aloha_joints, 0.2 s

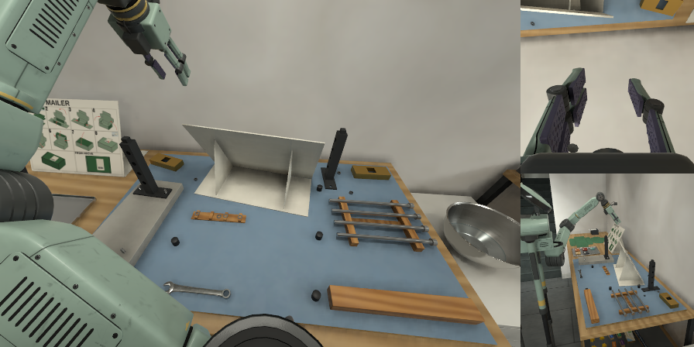R joints -72 114 56 75 79 92 -7, 772 242 421, 57 -3 -82, 11 99 4, 52. Torso joints 599. Base. Camera 240 3 557, 75 3 -66, 3 -100 0
[-1.262, 1.988, 0.985, 1.311, 1.374, 1.614, -0.114, 0.43, 0.599, 0.000, 0.000, 0.000]

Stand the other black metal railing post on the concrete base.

[-1.231, 2.004, 1.005, 1.327, 1.352, 1.624, -0.250, 0.51, 0.599, 0.000, 0.000, 0.000]
